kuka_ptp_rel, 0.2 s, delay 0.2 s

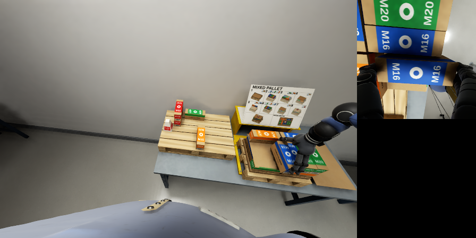R joints 101 76 -122 113 -69 -7 -60, 574 -562 282, 0 0 -100, -100 -9 0, 152, tips 0 -99 171, 15 98 173, -15 98 173. Torso joints 906. Base. Camera 132 5 997, 63 13 -76, 20 -98 -1

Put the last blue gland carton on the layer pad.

PTP_REL {A1 -0.81, A2 -0.07, A3 0.55, A4 -0.42, A5 0.21, A6 -0.09, A7 -0.32}
SET_torso({t1 -3.1})
